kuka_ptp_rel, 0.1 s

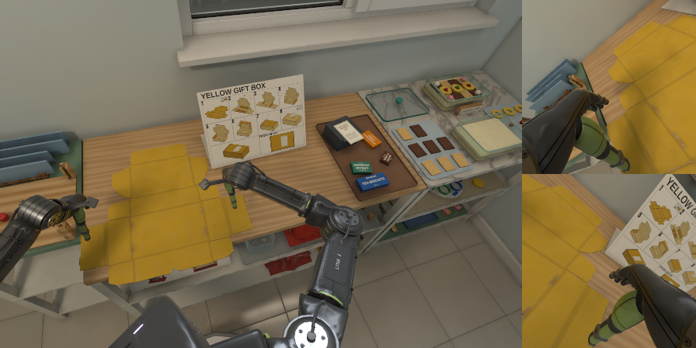R joints 70 45 -73 95 52 -74 52, 565 -213 103, -11 0 -99, 99 -4 -11, 96, tips 15 -12 123, 21 106 124, 4 106 125, -13 107 122, -28 104 102. L joints 71 47 -69 92 60 -73 43, 570 228 127, -13 -5 -99, -99 3 13, 96, tips 15 12 123, 21 -106 124, 4 -106 125, -13 -107 122, -28 -104 102. Torso joints 391. Base. Camera 41 -79 980, 53 -24 -82, -32 -95 7

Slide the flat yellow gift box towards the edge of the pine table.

R: PTP_REL {A1 0.08, A2 0.01, A3 0.03, A4 0.03, A5 0.07, A6 -0.09, A7 -0.02}
L: PTP_REL {A1 1.35, A2 -0.67, A3 -1.73, A4 -0.35, A5 -0.50, A6 -0.11, A7 0.29}
SET_torso({t1 -0.8})
